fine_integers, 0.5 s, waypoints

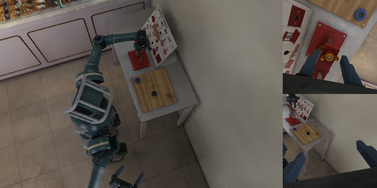R 176 -397 545, 69 60 -40, 72 -55 43, 110. L 462 464 219, 0 1 -100, -96 -26 -1, 46. Base. Camera 193 -478 1819, 10 35 -93, 97 -26 1
17605,-39738,54503,-20946,-14287,-16403,11000,46163,46378,21927,-24880,19008,36,4647,0,0,0

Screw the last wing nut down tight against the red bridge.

17580,-39755,54493,-20949,-14282,-16410,11000,45710,44121,22160,-24935,18931,45,4647,-9,23,2
